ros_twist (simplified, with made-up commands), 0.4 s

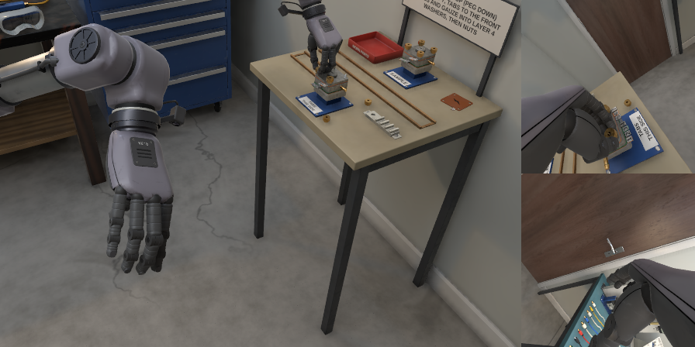R 338 -368 291, -13 -48 -87, 90 -42 10, 96, tips 15 -12 123, 26 105 124, 5 106 125, -16 106 122, -40 102 103. L 218 493 103, 0 1 -100, -91 42 0, 10, tips 15 -34 124, 22 -59 125, 5 -59 125, -12 -42 56, -28 -40 51. Base. Camera 700 -662 797, -37 65 -66, 86 52 3

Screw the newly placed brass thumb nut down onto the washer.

right_twist: {linear: {x: 0.000, y: 0.000, z: 0.000}, angular: {x: 0.00, y: 0.00, z: 0.00}}
right_gripper: {position: 0.096}
right_thumb: {thumb_x: 0.000, thumb_y: 0.000, thumb_z: 0.000}
right_index: {index_x: 0.000, index_y: 0.000, index_z: 0.000}
right_middle: {middle_x: 0.000, middle_y: 0.000, middle_z: 0.000}
right_ring: {ring_x: 0.000, ring_y: 0.000, ring_z: 0.000}
right_little: {little_x: 0.000, little_y: 0.000, little_z: 0.000}
left_twist: {linear: {x: 0.000, y: 0.001, z: 0.001}, angular: {x: -0.01, y: -0.01, z: -1.61}}
left_gripper: {position: 0.000}
left_thumb: {thumb_x: 0.000, thumb_y: 0.000, thumb_z: 0.000}
left_index: {index_x: 0.000, index_y: 0.000, index_z: 0.000}
left_middle: {middle_x: 0.000, middle_y: 0.000, middle_z: 0.000}
left_ring: {ring_x: 0.000, ring_y: 0.000, ring_z: 0.000}
left_little: {little_x: 0.000, little_y: 0.000, little_z: 0.000}
cmd_vel: {linear: {x: 0.000, y: 0.000}, angular: {z: 0.000}}
